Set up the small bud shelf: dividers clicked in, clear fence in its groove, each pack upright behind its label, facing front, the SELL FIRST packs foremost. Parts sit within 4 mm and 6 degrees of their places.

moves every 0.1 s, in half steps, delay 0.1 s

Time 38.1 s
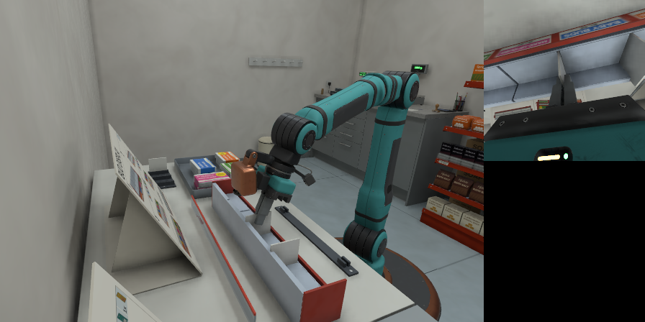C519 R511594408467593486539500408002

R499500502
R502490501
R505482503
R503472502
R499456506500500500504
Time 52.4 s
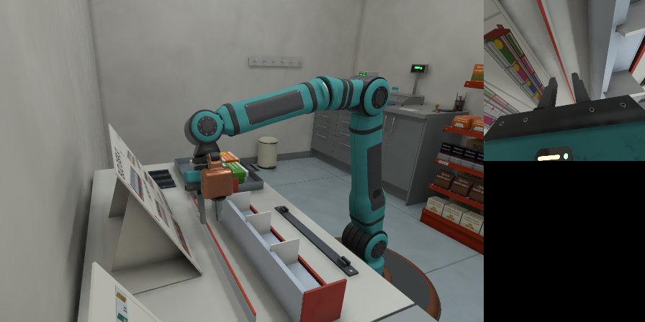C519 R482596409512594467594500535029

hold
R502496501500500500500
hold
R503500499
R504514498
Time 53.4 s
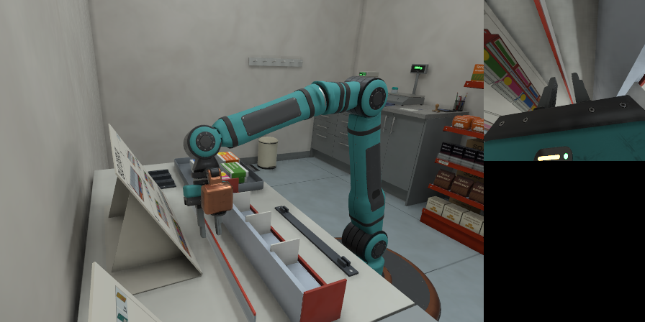C519 R483605409513594467593500537029

hold
R503500499
hold
R503498499500500500471
hold
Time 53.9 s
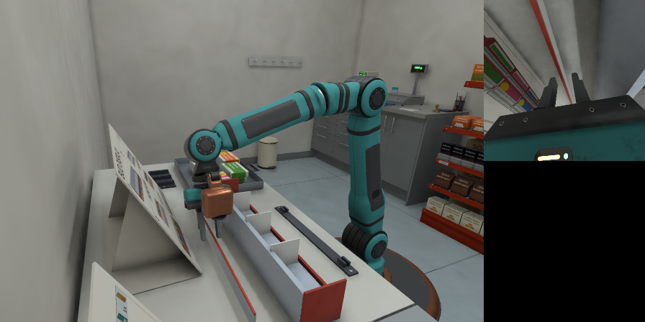C519 R483607409513594467593500537029

hold
hold
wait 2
R502476501
R502452501
R502418501
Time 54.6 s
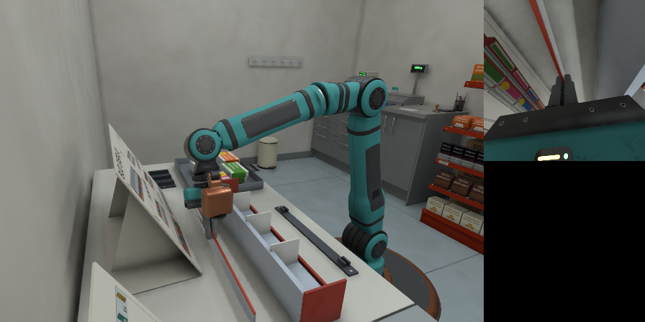C519 R483605409513594467593500537004

R504394500
R513380501
R527380505
R562408514500498500500
R594440522
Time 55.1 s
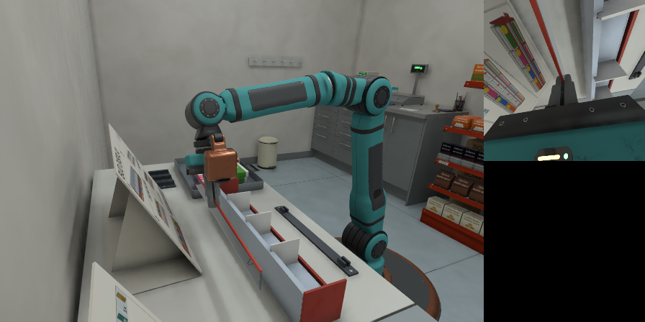C519 R485582409513594467593500537004

R620468525
R626482527500498500500
R622496527
R613506526500496500500
R582520519
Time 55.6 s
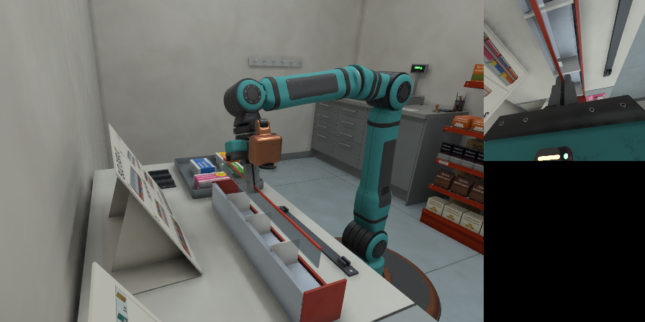C519 R511577415513594467592501538004

R548528510
R517524503
R505512503
hold
hold
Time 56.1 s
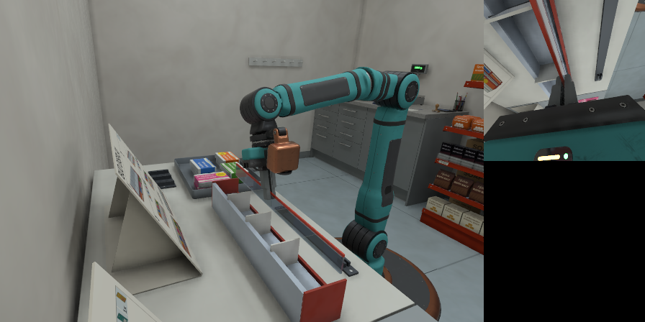C519 R519582417513594467592500539004

hold
R501500498497500498500
R501504498495500497500
R501510498
R502512501
R502514504
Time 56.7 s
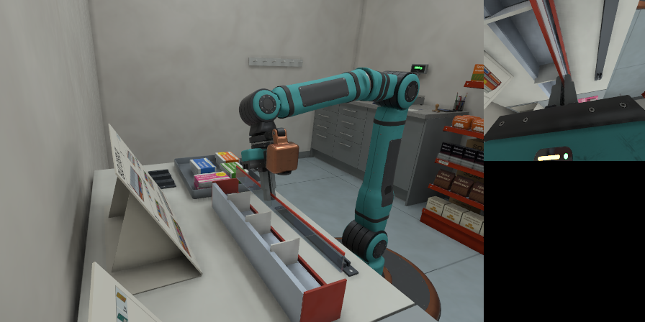C519 R519583416515593465592500539004

R501512505
R501514505
R501518503
R503528499
R502536497
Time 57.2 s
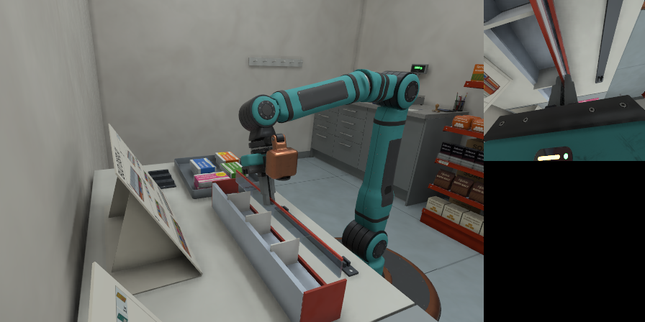C519 R519587417515593465592500539004

R504540498
R503538499
R502532501
R502524501
R502518501502500501500
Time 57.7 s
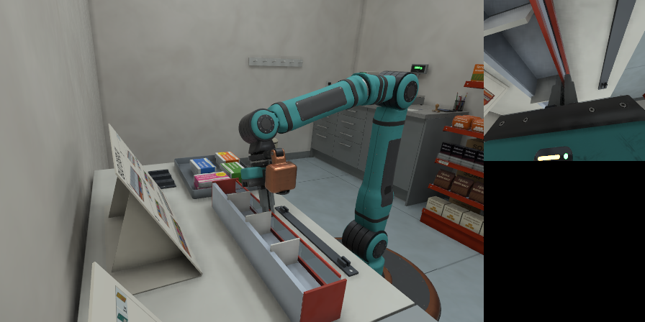C519 R519595416515593465592500539004

R502514501503500502500
R502514501
R502514501
R502510501502500501500
hold
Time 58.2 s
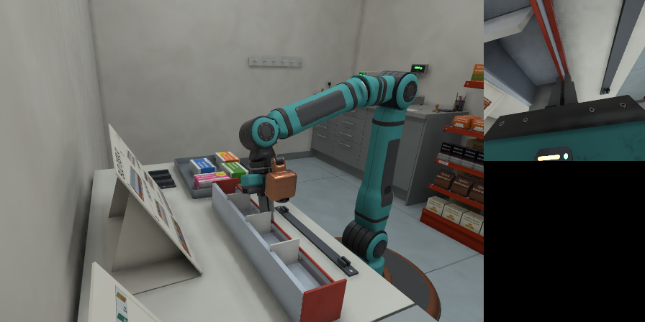C519 R519600417514593467592500539004

hold
hold
R502500501500500500514
R502498501
hold
R502492501
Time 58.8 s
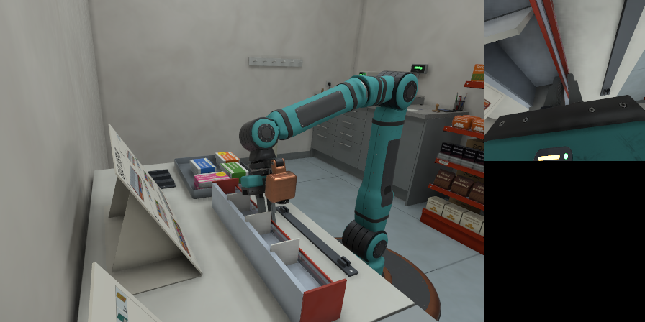C519 R519600417514593467592500539018

R502474501
R501452503502500501516
R499422513
R494408529503500502500
R486426566510500503500
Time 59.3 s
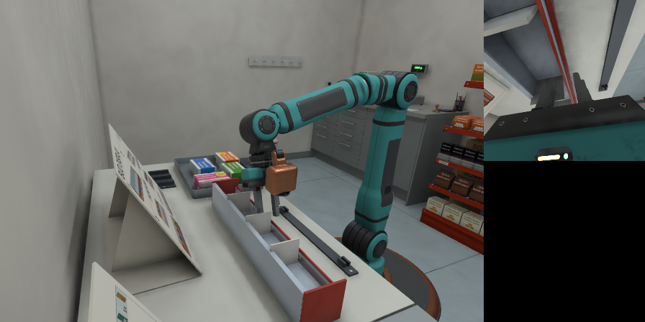C519 R519593417514594468592500539034

R478460603515500507500
R472486628518500509500
R470492636518500509500
R469496638519502507500
R469498638521502508500
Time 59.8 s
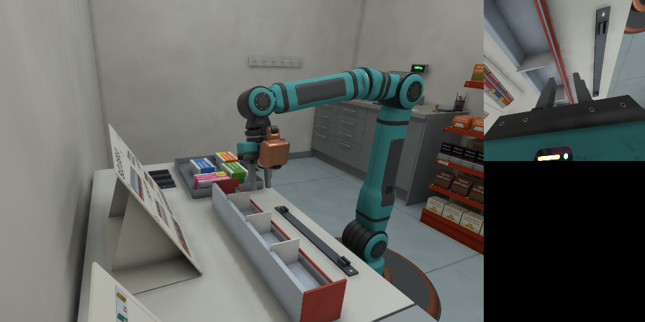C519 R514583439509597477592501539034

R469498638521500508500
R469498638521500508500
R469500638521500508500
R469502638523502509500
R469504638522500511500
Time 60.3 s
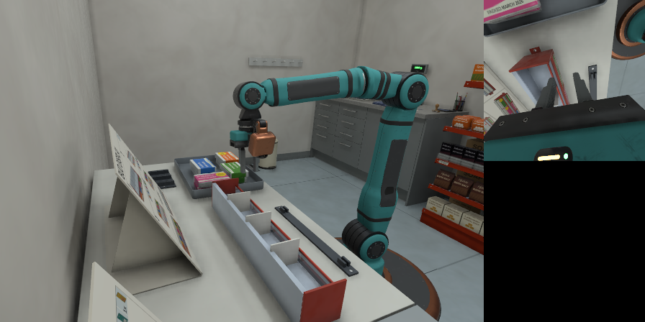C519 R507583469504599491592500539034

R469504638520500510500
R469504638521500508500
R469504638521502508500
R469506638523502509500
R469508638523500509500
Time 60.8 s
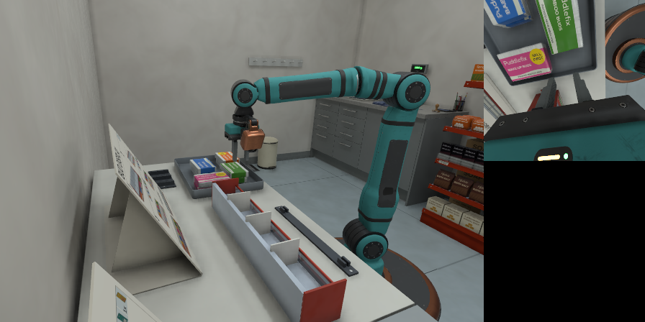C519 R499584499498600505592500538034

R470508639521500508500
R469508638521500508500
R469510638520500510500
R471512634520500510500
R472514632520500510500
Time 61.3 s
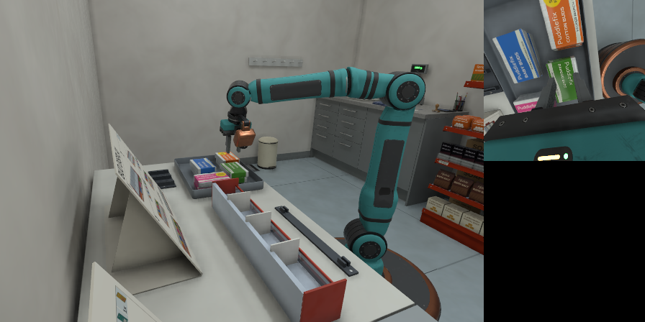C519 R492586530492598520592500538034

R473516622521502508500
R480524591
R489530554510500503500
R496526523
R502512508503500502500
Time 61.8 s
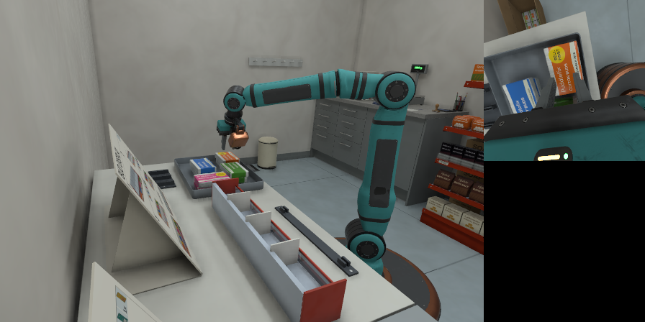C519 R487591553488594531593500537034

hold
hold
hold
R497512512
R493524524
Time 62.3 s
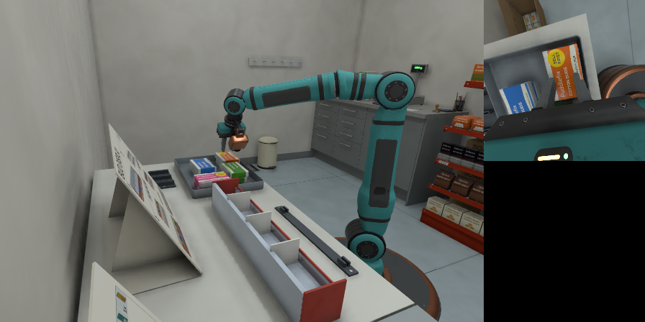C519 R487593554487594532593500537034

R492536525
R495534516
R499522506
hold
R497500498
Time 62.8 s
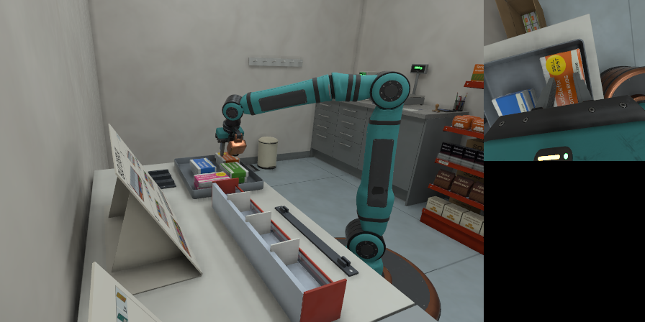C519 R485600558487594532593500537034

R493498496
R487498494
R487496494
R491486495
R499474497500500500540
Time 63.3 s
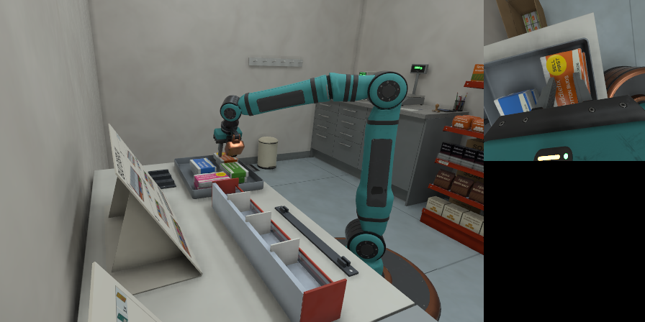C519 R483600557487594532593500537034

R507472492500500500540
R513476487500500500540
R515482483500500500521
R514484485
R511490490
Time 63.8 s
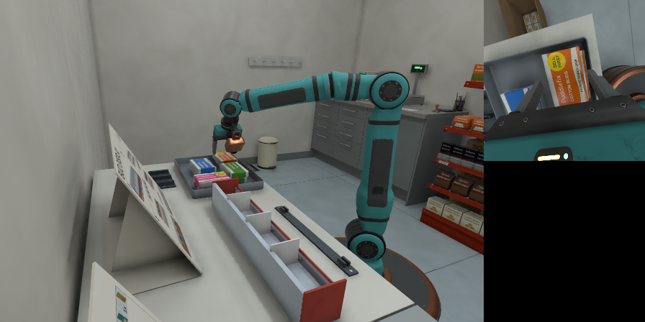C519 R484595555487594532593500537087

hold
hold
hold
R500516500
R497534501
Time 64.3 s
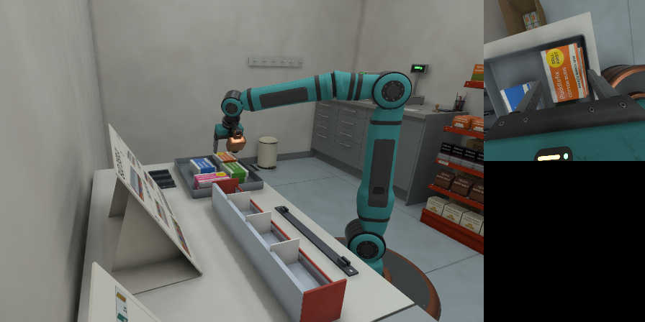C519 R485594554487594532593500537087

R497546501
R500542500
R504528500
R504516500
hold
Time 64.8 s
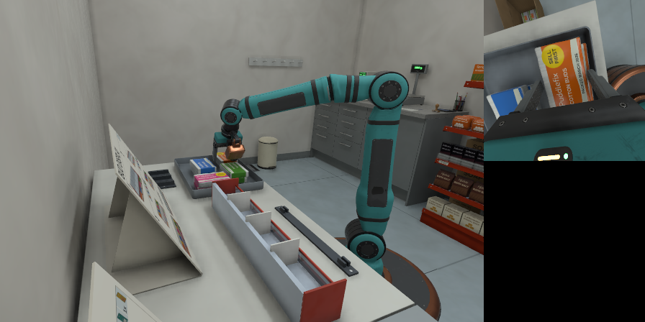C519 R484603554487594532593500537087

hold
hold
R502498501501500503478
hold
R503496499
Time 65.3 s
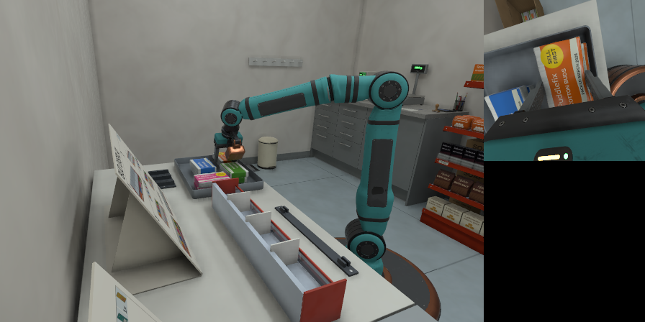C519 R484604554487594532593500537066

R503496499500500500497
hold
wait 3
R503490499
R503476499
R503464499
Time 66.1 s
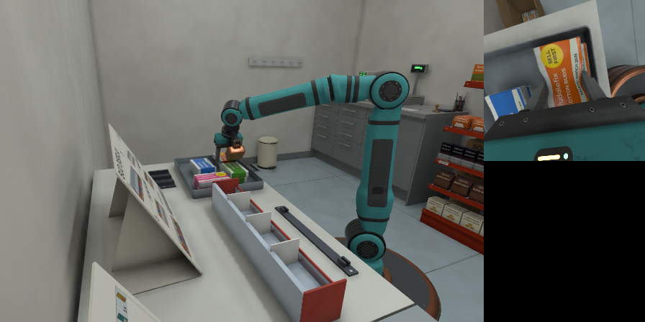C519 R484604554487594533593500537063

R502458501
R502468501
R502480501
hold
hold
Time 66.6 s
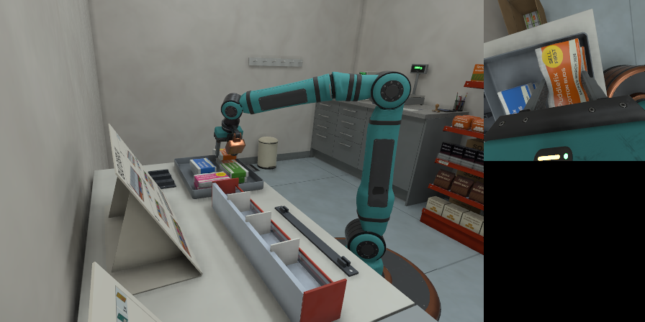C519 R484597554487594532593500537062

hold
hold
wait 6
R508486491498506499500
R514476480495514497500
R522462464490526497500
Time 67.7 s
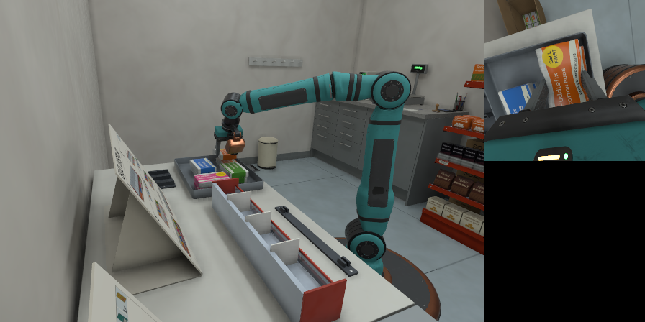C519 R484596553488594532593500536062

R529458452488536497500
R531454444485542498500
R535454442485544498500
R532458442484546500500
R533460441484546500500
